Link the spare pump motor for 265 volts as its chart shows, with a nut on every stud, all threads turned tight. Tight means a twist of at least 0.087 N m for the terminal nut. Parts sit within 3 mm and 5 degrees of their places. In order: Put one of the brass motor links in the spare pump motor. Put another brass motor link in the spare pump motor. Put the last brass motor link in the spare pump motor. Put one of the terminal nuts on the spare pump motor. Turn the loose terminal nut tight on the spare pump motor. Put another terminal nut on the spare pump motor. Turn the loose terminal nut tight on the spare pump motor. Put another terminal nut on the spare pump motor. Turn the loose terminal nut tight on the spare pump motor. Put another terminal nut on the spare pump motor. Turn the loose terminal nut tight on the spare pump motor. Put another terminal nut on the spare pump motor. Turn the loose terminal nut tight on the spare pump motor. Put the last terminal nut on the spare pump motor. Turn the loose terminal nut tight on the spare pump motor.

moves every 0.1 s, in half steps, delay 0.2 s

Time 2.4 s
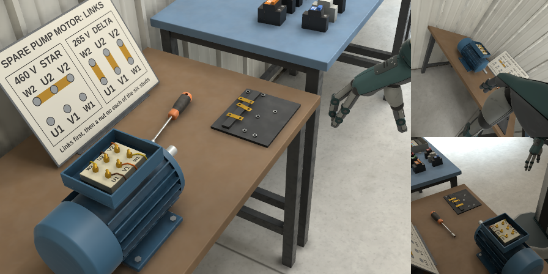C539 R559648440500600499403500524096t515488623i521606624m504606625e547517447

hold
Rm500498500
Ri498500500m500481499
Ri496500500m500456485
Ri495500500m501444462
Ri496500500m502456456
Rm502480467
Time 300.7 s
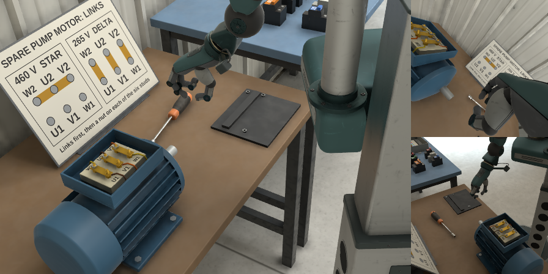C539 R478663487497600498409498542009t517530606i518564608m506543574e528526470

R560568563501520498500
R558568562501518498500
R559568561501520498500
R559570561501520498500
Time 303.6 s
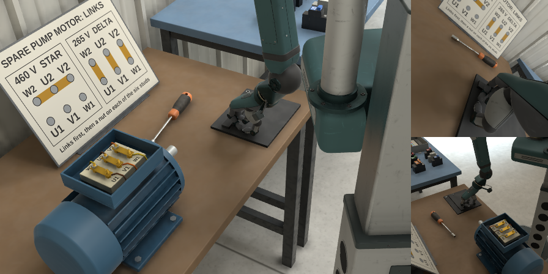C539 R506712516500600500429500570001t517535606i518558608m506543574e522571506

Rt501499500i500499499
Rt500502498i500498498m500500498
Ri501498498m500500497
Rt500504498i500496498m500500497
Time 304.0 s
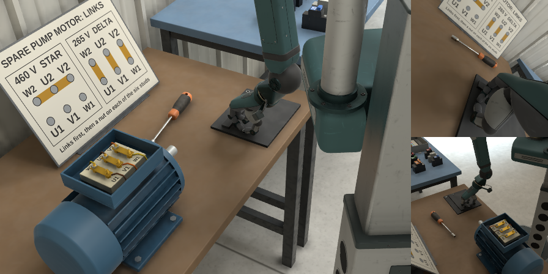C539 R506712516500600500429500570000t518534607i519555608m506543574e522571506

Rm500500497
Rm500500497
Rm500500497
Ri501496498m500500497
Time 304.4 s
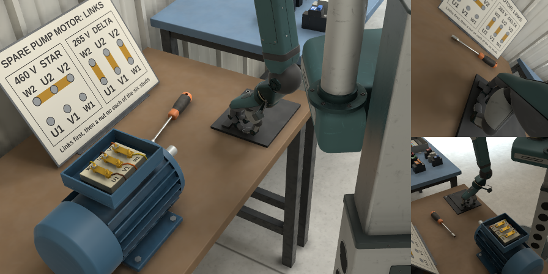C539 R506712516500600500429500570000t518535606i519555608m506543570e522571506

R502498501
R502492501m500500497
R501480498
R496464494500498500500
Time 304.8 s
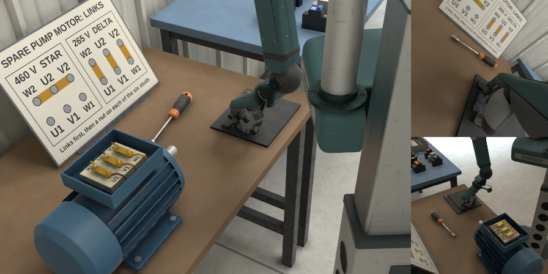C539 R506711516500600500429500570000t518535606i519555608m506543567e522571506

R488448488500494500500m500501499
R477436471500488500500
R463428453500484500500
R453426441500480500500
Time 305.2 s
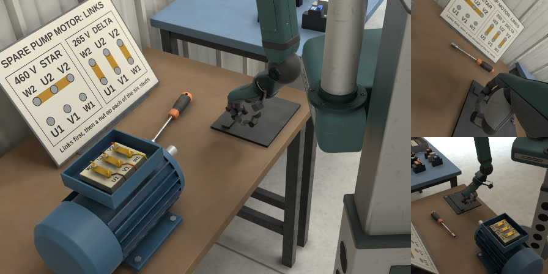C539 R504702514500600500427500568000t518535606i519555608m506544565e522564503

R449428437500478500500
R448430434500478500500
R447428431500478500500
R445428430500476500500
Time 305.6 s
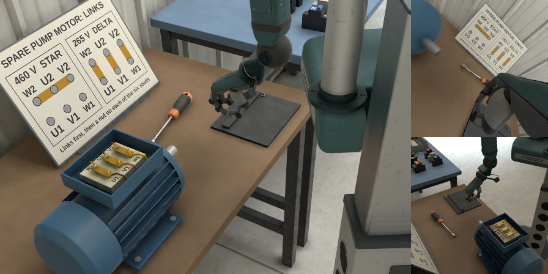C539 R494687502500600500417500556000t518535606i519555608m506544565e520548491

R445430430500476500500
R446434429501474498500
R444436428501474498500
R442440424503474499500
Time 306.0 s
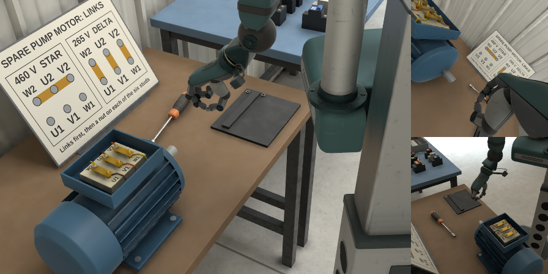C539 R483671488500600501408500540000t518535606i519555608m506544565e523533475

R441444421503472499500
R437448420503472499500
R436454417503474499500
R435464414502474501500
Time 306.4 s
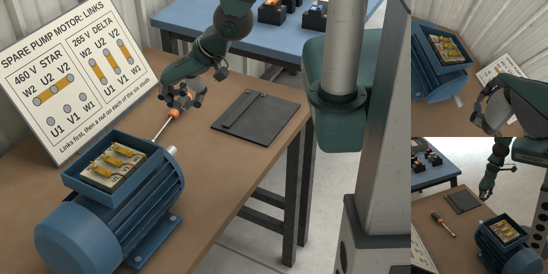C539 R470658472501600504402500520000t518535606i519555608m506544565e529524462

R434474412502474501500
R433484411502474501500
R433494411502476501500
R432500408502476501500
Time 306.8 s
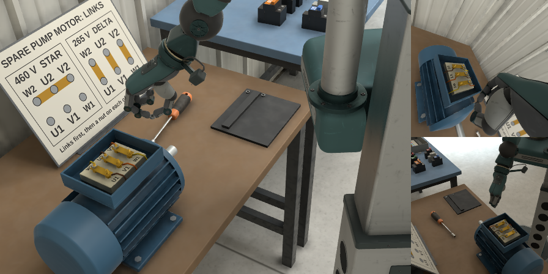C539 R456651455500600506400500500000t518535606i519555608m506544565e529522453

R434504412504478502500
R447516427504482502500
R462530446502488501500
R478534469499494502500
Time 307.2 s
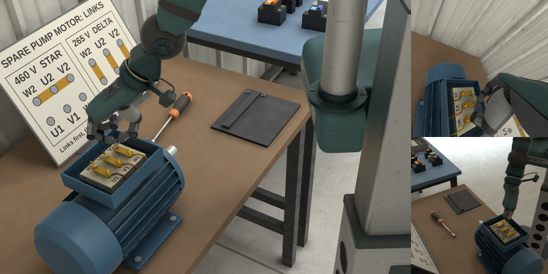C539 R441651436499600509402500483000t518535606i519555608m506544565e523527445

R491530487499498502500
R500516496
R503506499
hold
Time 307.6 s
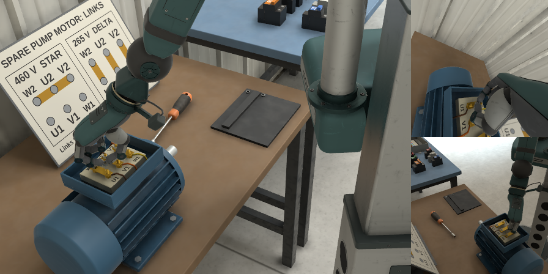C539 R437658431498600509402500478000t518535606i519555608m506544565e517534441

hold
R500502500496506500500
R498506499492512498500
R498508499494510499500
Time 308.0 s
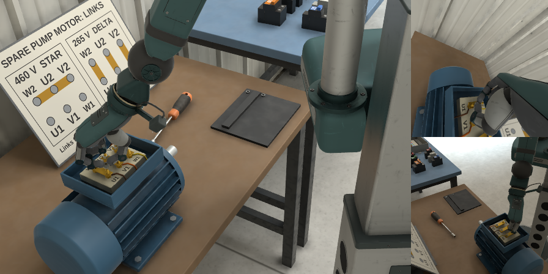C539 R437658431498600508402500479000t518535606i519555608m506544565e517534441

R500506500
R502506501500500500500
R502506501
R500506500
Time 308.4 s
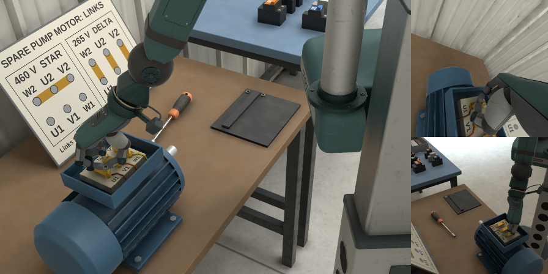C539 R437660430499600505401500484000t518535606i519555608m506544565e516535441

R500506500
hold
hold
hold
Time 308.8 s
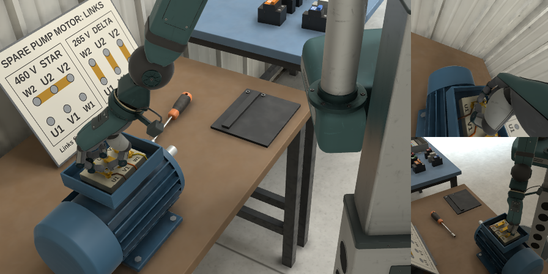C539 R437661431499600505401500484000t517534606i519555608m506544565e515536441

R500500500494510499500
R502500501487518498500
R501500503486522497500
R501500503485522499500
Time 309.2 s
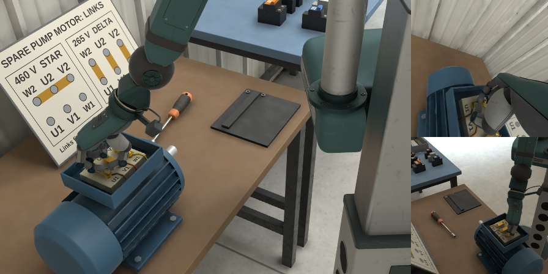C539 R437661430500600501401500489000t517535606i519555608m506544565e515536441

R501500503484522501500t502504498
R501502503485520499500t501503499i500497499
R502502501491512500500t500501500i500499500
Rt500499500i500501500
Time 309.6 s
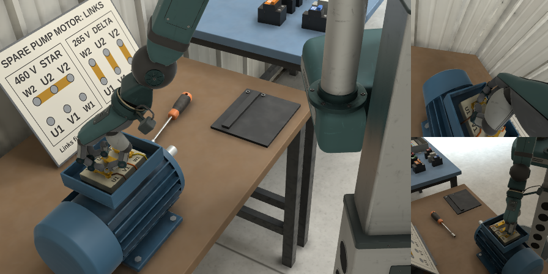C539 R437661430499599490400500505000t517534606i519555608m506544565e515536442

Rt500496500i500503500
R500500500500500500500t500495500i500505500
Rt500497500i499506500m500500502
Ri499505500m500499505
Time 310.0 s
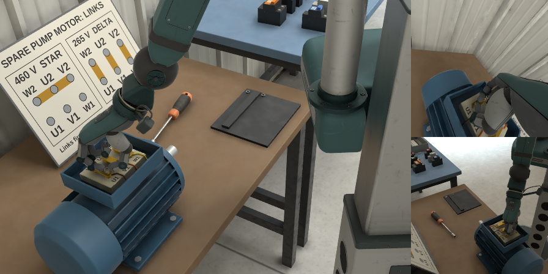C539 R437662430499599487400500509003t517533606i519557608m506544565e515536442

Rt500501500m500499507
R500500500499500502500m500500506
R503502499499500511500m500500505
R505504498497500519500m500500502
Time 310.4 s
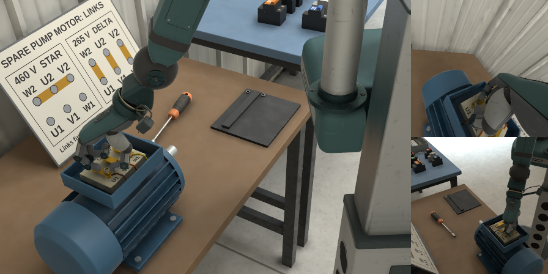C539 R437662430499599487400500509007t517531606i518562608m506543570e515536442

R504502500499500515500m500500502
hold
hold
hold
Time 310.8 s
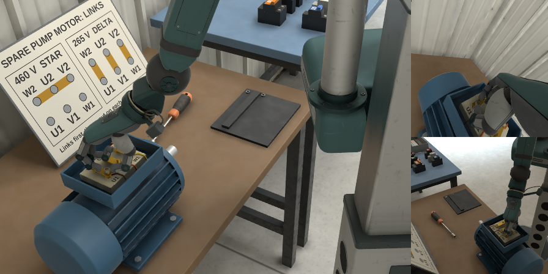C539 R437662430489598486401490509007t517531606i518563608m506543573e514536442

Rt500505500i500495500
hold
Ri500495500
Ri501495500
Rt501497500i501495500
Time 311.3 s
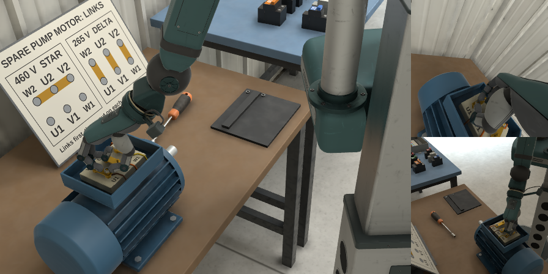C539 R437662430489598486401490509001t517535606i518559608m506543574e514537442

Rt500496500i500497500
Rt500500499i500498498
Rt500503498i500497497m500500497
hold
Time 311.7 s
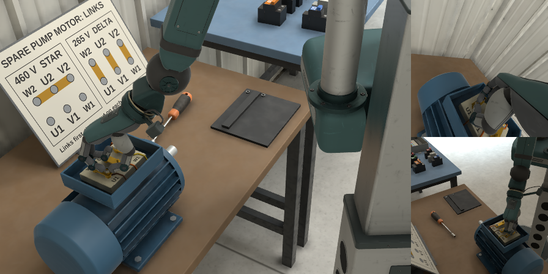C539 R437662430489598486401490509002t518533606i519556609m506543574e514536442

Rt501503499i501496498m500500497
Rm500500497
Rt500503499m500500497
Rm500500497
Rm500500497
Rm500500497
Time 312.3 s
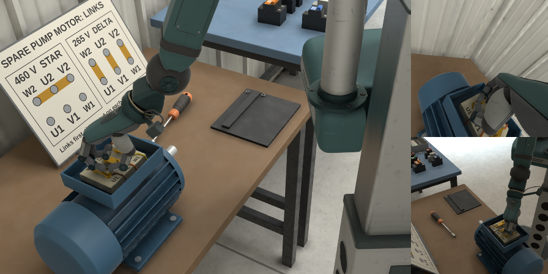C539 R437662430489598486401490509000t518535606i519556608m506544569e514536442

hold
Rm500501498
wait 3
Rt500502499i500499499m500500501
Rt500498500i500504500m500500502
Rt499498500i501505500m500500503
Rt496498500i504503500m500500503
Rt493500500i507500500m500500503
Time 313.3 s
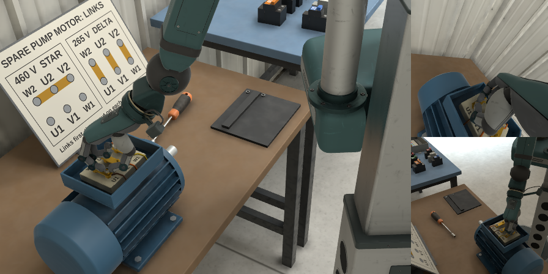C539 R437662430489598486401490509001t518535605i519557608m506545566e514536442

Rt491501500i508497500
Rt494502500i505496500m500500502
Rt498503500i501495500
Rt503506499i497494499m500500502
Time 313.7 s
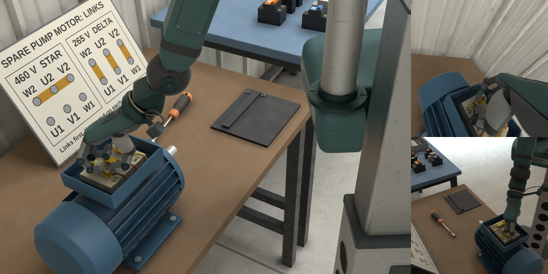C539 R437662430489598486401490509003t511534606i525559608m506545569e514537442

Rt505507499i496493498
Rt505505499
Ri497496498
Rt505503498
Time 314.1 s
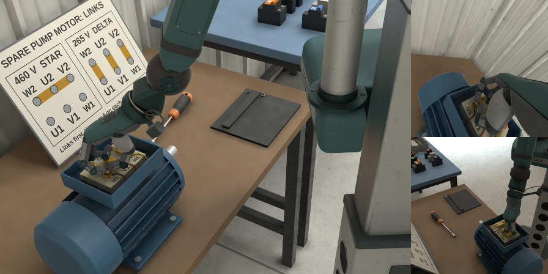C539 R437662430489598486401490509000t510537606i526554608m506544571e514536442

Rt505503498i496497497
Rt506503498i496497497
Rt506504497i496497497
Rt506504497i497496497m500500501
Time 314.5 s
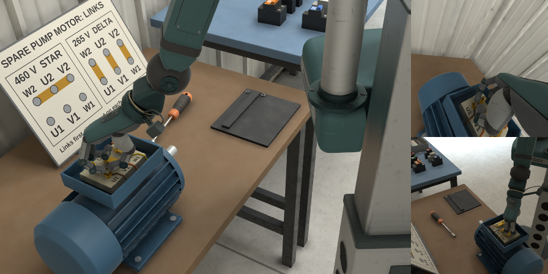C539 R437662430489598486401490509000t512536606i524554609m506545571e514536442

Ri498496498
Rt504504498
Rt502499500i499501500
Rt502498500i499504500
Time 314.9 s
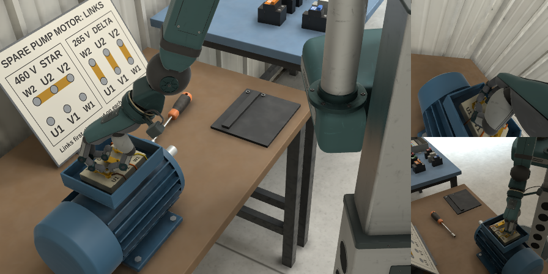C539 R437662430489598486401490509000t517536606i520556608m506544572e514536442

Rt501497500
R500500500t498498500i502503500
R500498500t493499500i506501500
Rt490501500i509498500
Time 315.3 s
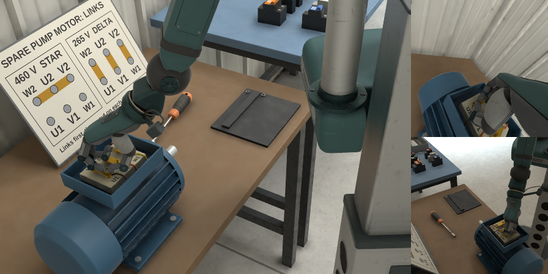C539 R437662430489598486401490509003t519534606i518559608m506545572e514537442

Rt490502500i507497500
Rt495503500i503495500
Rt501505499i499494498
Rt505507499i496493498
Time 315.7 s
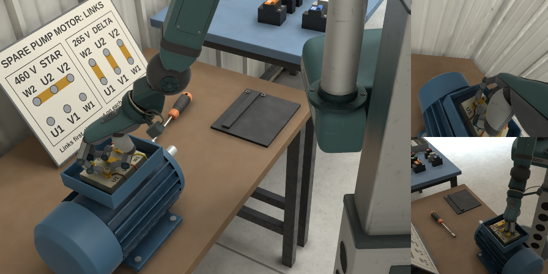C539 R437662430489598486401490509003t510534606i527558608m506545572e514536442

Rt506505499
hold
Ri497496498
Rt505503498i497496497
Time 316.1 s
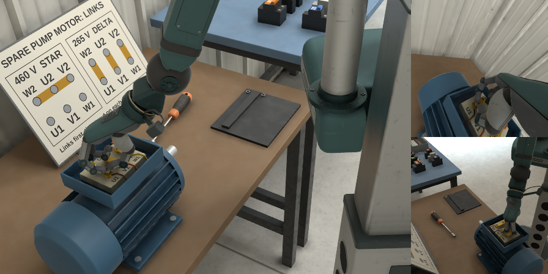C539 R437662430489598486401490509000t510537606i526554608m506545572e515536442

Ri496496497
Rt505503497i496496497
Rt506504497
Ri497496497
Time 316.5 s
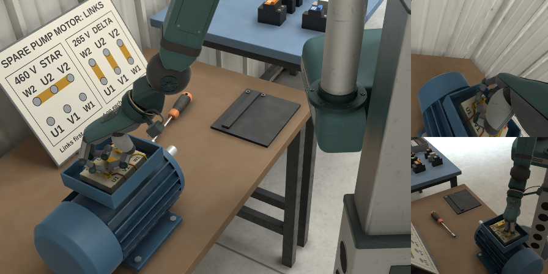C539 R437662430489598486401490509000t513536607i524555608m506545572e515536442

Rt505504498
Rt502500500i499500499
Rt502499500i500503500
Rt501498500i499505500
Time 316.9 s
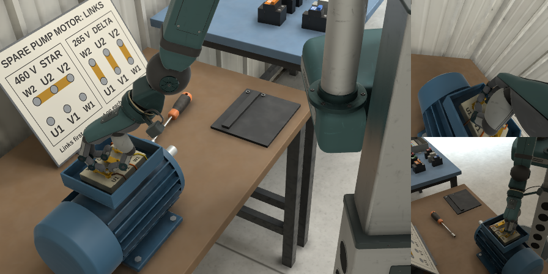C539 R437662430489598486401490509000t517535606i519556608m506545572e515536442

Rt499498499i501504500
R500498500t495498500i504502500
Rt492500500i508499500
Rt490501500i508497500
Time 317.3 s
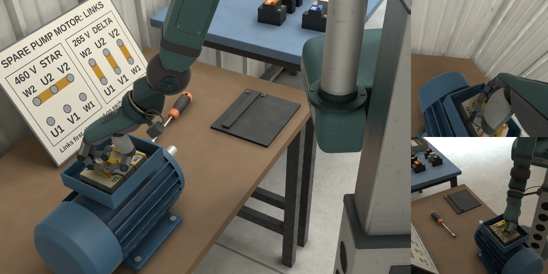C539 R437662430489598486401490509003t519534606i518560608m506545572e514536442

Rt493503500i505496500
Rt499504499i501494499
Rt503506499i497493498
Rt505507499i496493498
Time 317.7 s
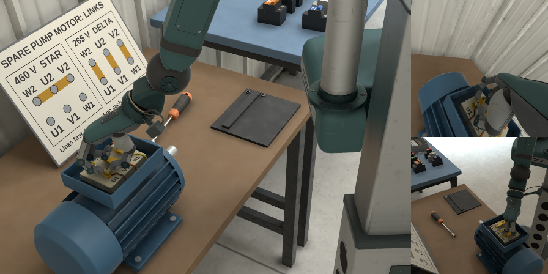C539 R437662430489598486401490509002t509534606i527558608m506545572e515536442

Rt505504500
hold
Rt505503498i496497497
Rt505503498i496497497
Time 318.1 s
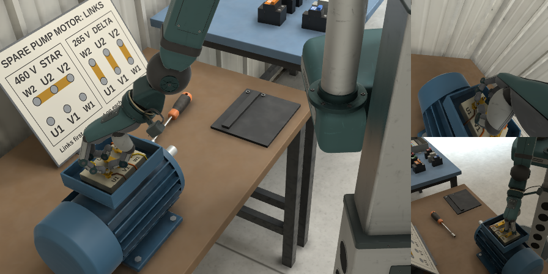C539 R437661430489598486401490509000t510538606i526553608m506545572e515536442

Rt506503497i496497497
Rt506504497i497496497
Ri497496498
Rt504504498
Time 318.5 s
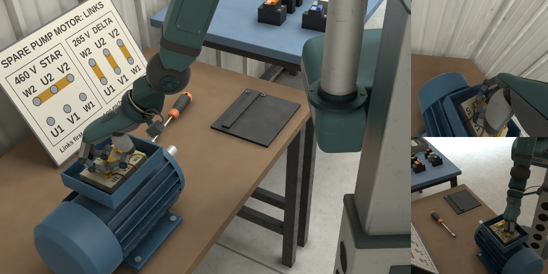C539 R437662430489598486401490509000t514536606i522555608m506545572e515536442

hold
Rt502499499i500501499
Rt502498499i500504499
Rt501497499i500505499
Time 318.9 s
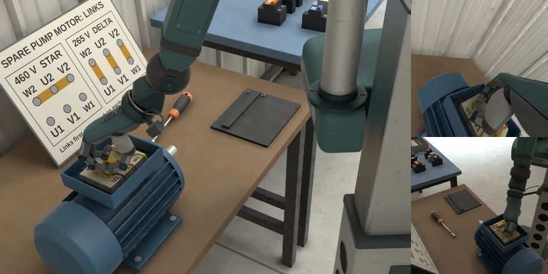C539 R437662430489598486401490509000t517535606i519556608m506545572e515536442

R500498500t497498500i503504500
Rt493500500i506500500
Rt490501501i509497501
Rt492502500i506496500
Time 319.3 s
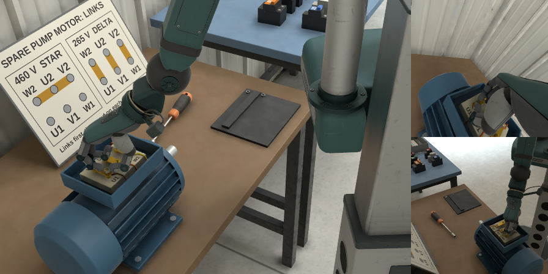C539 R437662430489598486401490509004t518533605i519560607m506545572e515536442

Rt496503500i502495500
Rt502505499i498494498
Rt505507499i496493498
Rt505505499
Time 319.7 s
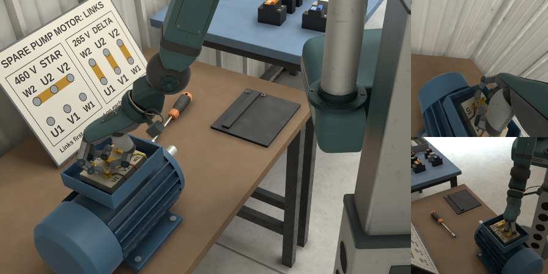C539 R437662430489598486401490509001t509535605i527557608m506545572e515536442

hold
Rt505503499i497497498
Rt505503498
Rt506503498i496497498
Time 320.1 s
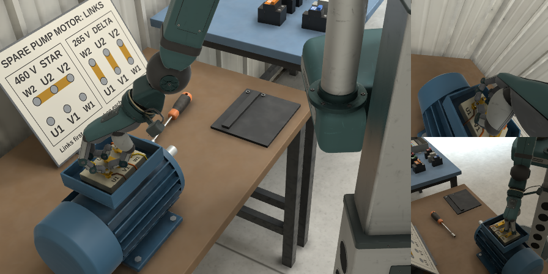C539 R437661430489598486401490509000t511537606i525554608m506545572e515536442

Rt506504498
Ri496496498
Rt505504497
hold
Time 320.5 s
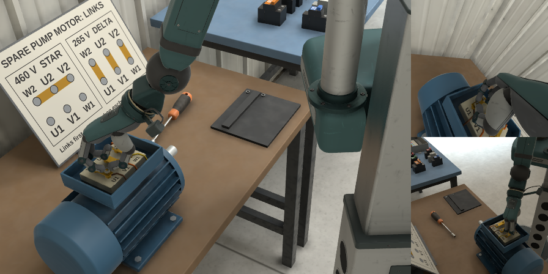C539 R437661430489598486401490509000t515536606i522555608m506545572e515536442

Rt502499499i499500499
Rt502499499i500504499
Rt501498499i499505499
R502498501t499498500i502504500
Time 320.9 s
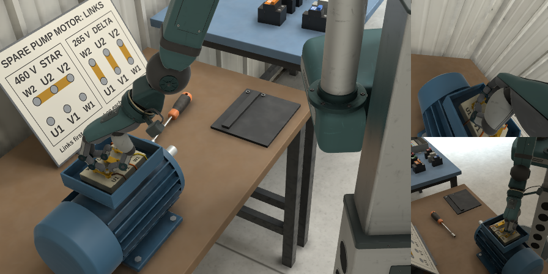C539 R437661430489598486401490509000t518535606i518556609m506545572e515536442

Rt494499500i505501500
Rt491500501i509498500
Rt491502501i508497500
Rt494502500i504496499
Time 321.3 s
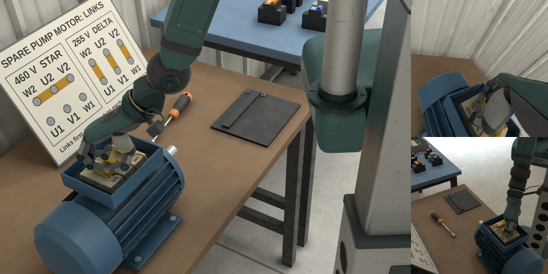C539 R437661430489598486401490509004t517533605i520560608m506545572e515536442

Rt499504499i499495499
Rt503506498i496493498
Rt505507498i496493498
Rt504504500i497496499
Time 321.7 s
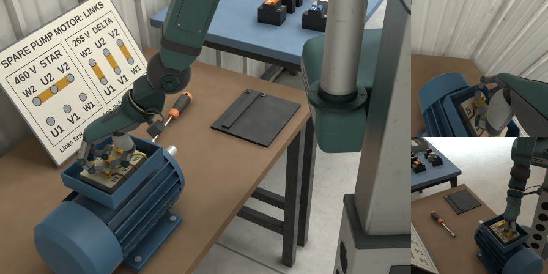C539 R437661430489598486401490509000t509535606i527556607m506545572e515536442

Rt504502500
Rt505501499
Ri499501500
Rt505501499i498501500
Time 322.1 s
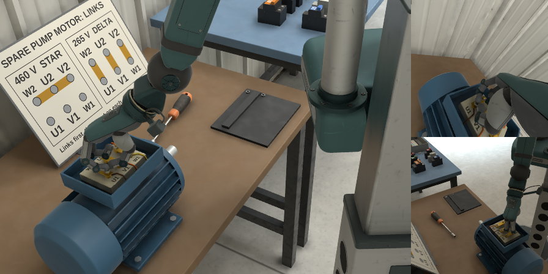C539 R438661431489598486401490509000t511539605i523550606m506545572e515536442

Rt505502499
Rt504501499i498501500
hold
Rt503501499i499500500
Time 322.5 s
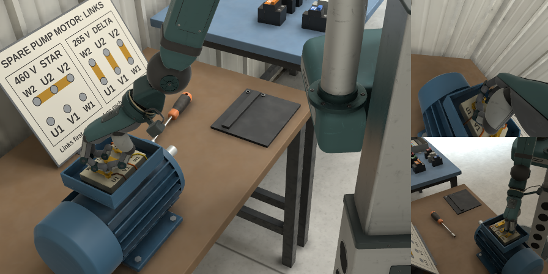C539 R437661430489598486401490509000t516539605i521551606m506545572e515536442

Rt501495501i498506502
Rt501494501i498509502
Rt499494501i499508501
Rt495497500i503504500
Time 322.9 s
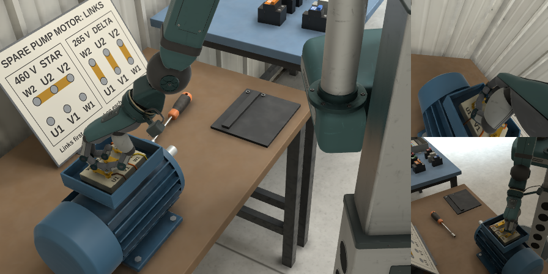C539 R437661430489598486401490509000t519539604i520553607m506545572e515536442

Rt492500500i508500500
Rt490501500i509497500
Rt493502500i506496500
Rt497503500i501495499
